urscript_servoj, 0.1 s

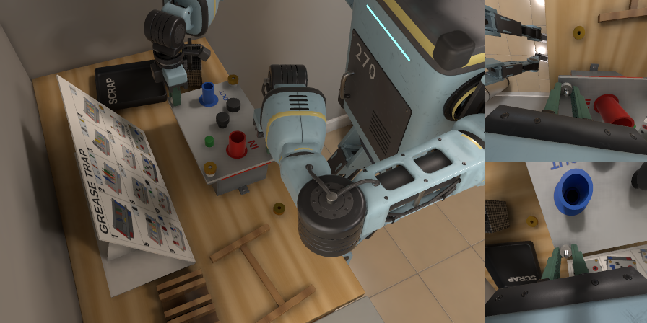R joints 84 38 -77 89 77 -93 41, 508 -217 973, 0 0 -100, -16 99 0, 21. L joints 92 14 -95 117 80 -88 11, 301 1 973, 0 0 -100, 100 -4 0, 21. Torso joints 505. Base. Camera 559 524 1705, -19 -55 -81, -96 26 5
servoj([1.4633, 0.6562, -1.3387, 1.5525, 1.3429, -1.6184, 0.7085]) # right
rq_move(206) # right
servoj([1.6120, 0.2519, -1.6509, 2.0407, 1.3967, -1.5345, 0.1902]) # left
rq_move(207) # left
set_torso([0.505])
set_base([0.000, 0.000, 0.0000])

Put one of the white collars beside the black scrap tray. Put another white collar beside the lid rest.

servoj([1.4744, 0.6552, -1.3317, 1.5561, 1.3511, -1.6335, 0.7118]) # right
rq_move(213) # right
servoj([1.6236, 0.2521, -1.6367, 2.0463, 1.4142, -1.5454, 0.1933]) # left
rq_move(214) # left
